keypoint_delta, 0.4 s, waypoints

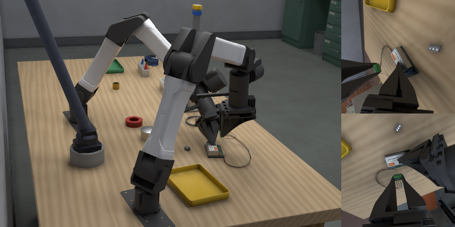R 184 598 1347, 6 99 11, -7 -11 99, 19. L 155 644 1365, 44 67 -60, -34 74 57, 0. Camera 1528, 2 38 93, 100 -4 0

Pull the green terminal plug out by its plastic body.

R460496420493499495495505476 L488492508495503501496504501
